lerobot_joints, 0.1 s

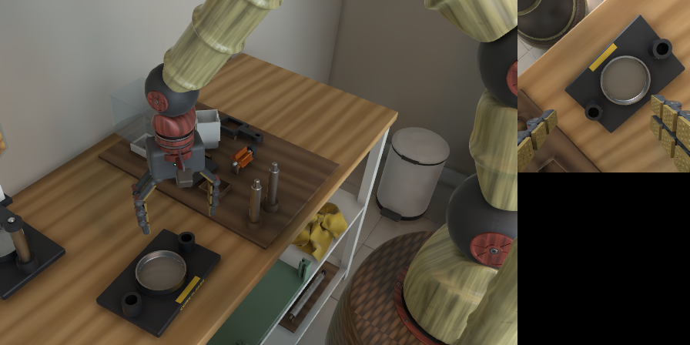R joints -16 10 34 101 0 34 44, 509 141 979, 0 0 -100, 47 88 0, 114. Torso joints 295. Camera -21 565 1674, 48 -59 -65, -74 -67 6
{"j1.pos": -16.2, "j2.pos": 10.3, "j3.pos": 34.1, "j4.pos": 101.3, "j5.pos": 0.3, "j6.pos": 33.8, "j7.pos": 43.8, "grip.pos": 86, "t1.pos": 294.8}

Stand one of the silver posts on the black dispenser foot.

{"j1.pos": -10.2, "j2.pos": 7.8, "j3.pos": 34.3, "j4.pos": 103.8, "j5.pos": 0.1, "j6.pos": 34.1, "j7.pos": 34.5, "grip.pos": 56, "t1.pos": 294.6}
